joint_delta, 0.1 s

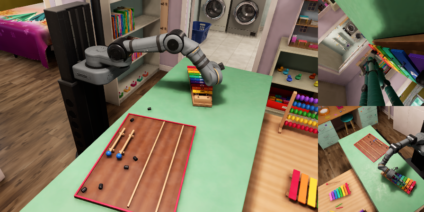R joints 2 -10 67 69 39 104 -79, 583 336 89, -32 91 -26, 8 -25 -97, 16. Torso joints 700. Base. Camera 877 -885 665, -36 73 -58, 89 46 2

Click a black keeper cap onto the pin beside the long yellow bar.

R497501503506513490492493 B500500500
